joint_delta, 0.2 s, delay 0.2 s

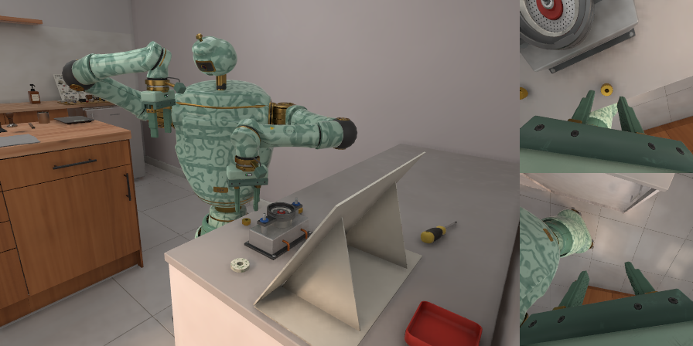R joints 135 38 -87 117 -98 121 141, 386 -131 249, -1 0 -100, 99 -17 -1, 65. L joints 103 38 -89 110 126 -111 126, 482 146 57, 0 0 -100, 30 -95 0, 42. Torso joints 224. Base. Camera 1313 250 447, -94 -8 -32, -9 100 2

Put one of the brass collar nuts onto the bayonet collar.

L481500498498476511493500 B500500500
